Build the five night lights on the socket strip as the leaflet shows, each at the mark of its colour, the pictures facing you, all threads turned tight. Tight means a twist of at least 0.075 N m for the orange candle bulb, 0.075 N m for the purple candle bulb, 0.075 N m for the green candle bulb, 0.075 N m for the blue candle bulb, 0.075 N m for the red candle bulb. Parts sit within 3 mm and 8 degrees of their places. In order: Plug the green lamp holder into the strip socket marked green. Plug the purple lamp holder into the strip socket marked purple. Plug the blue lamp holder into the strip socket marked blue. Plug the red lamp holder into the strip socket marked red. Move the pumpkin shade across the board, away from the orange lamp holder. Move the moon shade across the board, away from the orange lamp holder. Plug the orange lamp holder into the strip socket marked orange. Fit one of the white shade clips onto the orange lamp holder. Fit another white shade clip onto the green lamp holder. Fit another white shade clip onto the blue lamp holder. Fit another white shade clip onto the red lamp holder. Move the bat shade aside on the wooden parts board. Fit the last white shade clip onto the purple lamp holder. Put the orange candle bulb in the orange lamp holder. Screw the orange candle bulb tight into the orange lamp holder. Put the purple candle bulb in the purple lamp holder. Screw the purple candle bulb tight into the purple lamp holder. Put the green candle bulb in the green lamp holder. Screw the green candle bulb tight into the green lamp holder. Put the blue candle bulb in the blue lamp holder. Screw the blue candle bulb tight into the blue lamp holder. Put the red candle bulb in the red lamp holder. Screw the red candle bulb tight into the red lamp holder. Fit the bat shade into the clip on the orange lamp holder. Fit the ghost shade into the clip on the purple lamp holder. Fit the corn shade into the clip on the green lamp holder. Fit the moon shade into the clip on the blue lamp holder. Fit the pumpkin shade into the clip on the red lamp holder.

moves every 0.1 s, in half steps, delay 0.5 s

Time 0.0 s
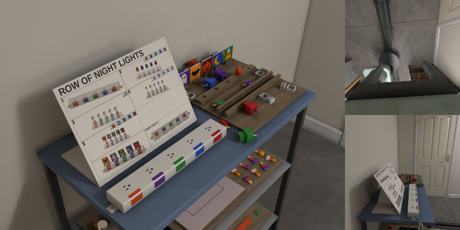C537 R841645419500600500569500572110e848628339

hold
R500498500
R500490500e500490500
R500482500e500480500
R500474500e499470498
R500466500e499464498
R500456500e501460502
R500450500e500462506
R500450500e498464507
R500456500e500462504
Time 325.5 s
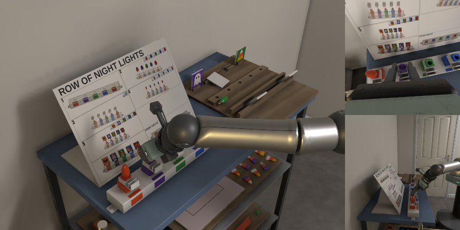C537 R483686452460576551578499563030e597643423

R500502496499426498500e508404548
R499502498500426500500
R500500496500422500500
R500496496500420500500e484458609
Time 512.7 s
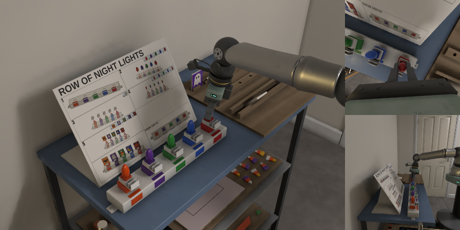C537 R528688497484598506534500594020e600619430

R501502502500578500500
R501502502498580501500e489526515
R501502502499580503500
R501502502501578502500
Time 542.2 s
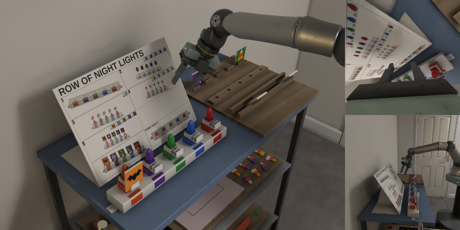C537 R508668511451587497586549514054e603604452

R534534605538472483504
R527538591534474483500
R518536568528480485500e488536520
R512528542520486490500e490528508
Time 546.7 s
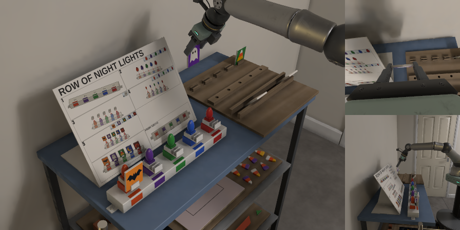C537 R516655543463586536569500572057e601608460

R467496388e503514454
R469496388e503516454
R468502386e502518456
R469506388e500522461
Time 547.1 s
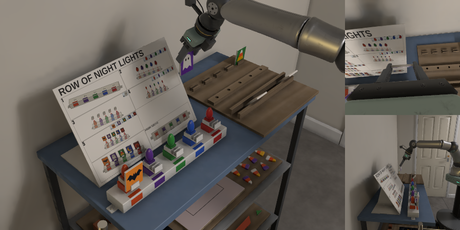C537 R509649519463586536569500572057e603606446

R468512390
R470518389499498498500
R470526389
R471536398
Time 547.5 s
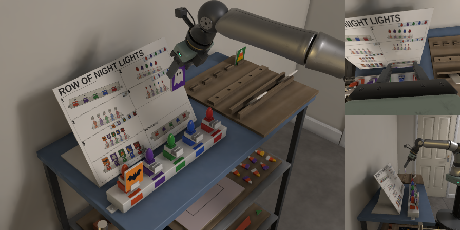C537 R503648497464586535569500572057e604609435

R475552407
R477564419
R482570438
R489568461e491542482
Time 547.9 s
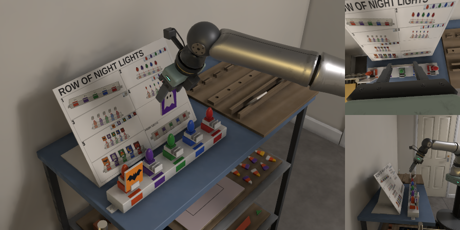C537 R497650472464587535569500572057e603614427

R494554479
R496536491
R499516498
hold
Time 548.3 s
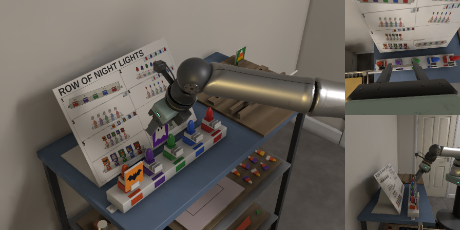C537 R490663450464587535569499572057e601623424

hold
hold
hold
R500502500499500498500
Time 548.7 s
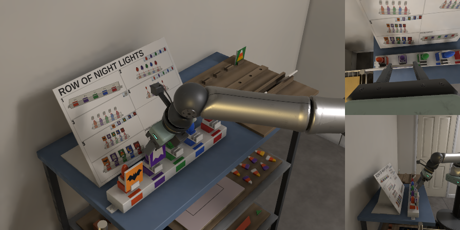C537 R489673445464587535569500572057e600630421

R500504500
R500508500
R500510500
R500510500500502500500
R500510500
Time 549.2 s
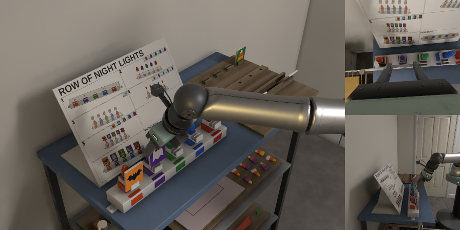C537 R489674445464587534569500573057e600630421

R500510500
R500512500
R500512500
R500510500
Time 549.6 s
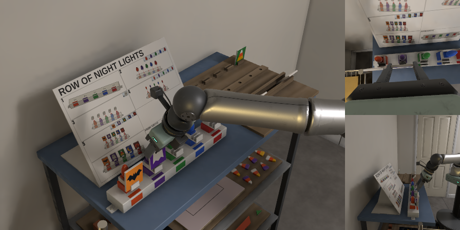C537 R489676445465587534569499572057e600631421

R502508499
hold
hold
R500502500497500499500
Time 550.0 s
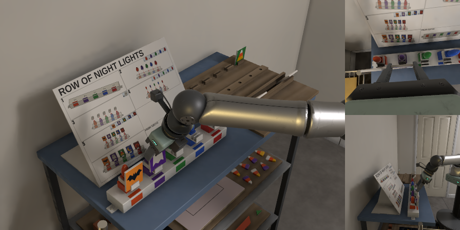C537 R489678446465587535569499572057e600632421

hold
hold
R499502498500500500517
hold
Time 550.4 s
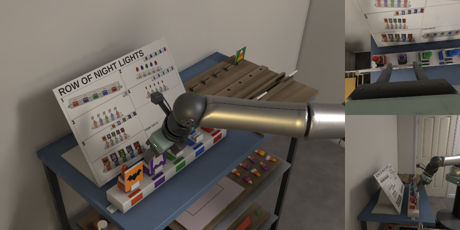C537 R489679446465587535569499572057e600633420

R500502500
hold
R500498500
R502492499
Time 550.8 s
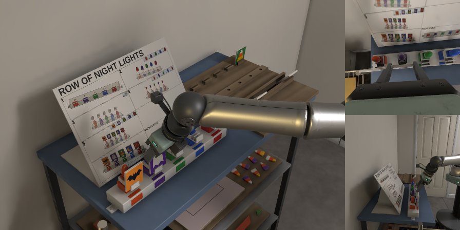C537 R489679446465587534569500572057e600633420

R504486499
R507474495
R508462493503500503485
R512462487507500508500
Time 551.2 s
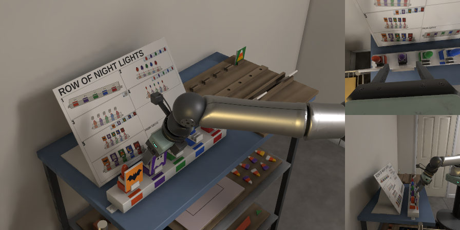C537 R489680445465587534569500572074e600633420

R515472483513500512478
R515496483517500517500e541510424
R513520489519500521489
R503538497518500519500
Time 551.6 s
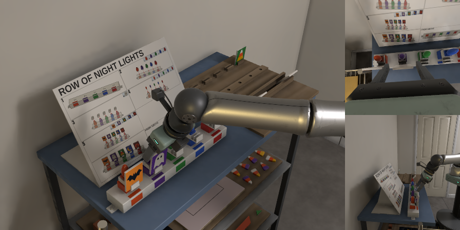C537 R490677445465587534569500572074e601631420

R494544507514500514500
R486536514509502507500
R484520515
R487510516501500502500
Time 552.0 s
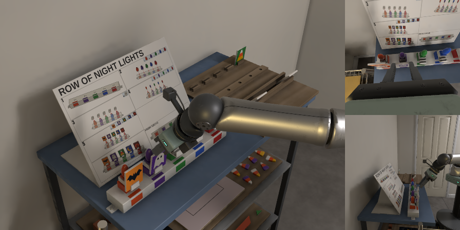C537 R493671442457580541569500572037e608629408

R491502510
R494500507
hold
R498500501
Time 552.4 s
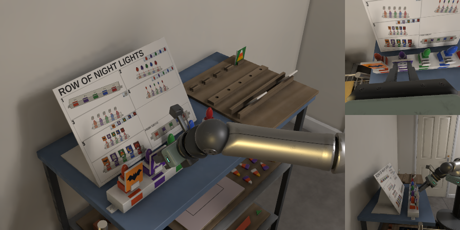C537 R491680443449570550570500572025e611637400

hold
hold
hold
hold
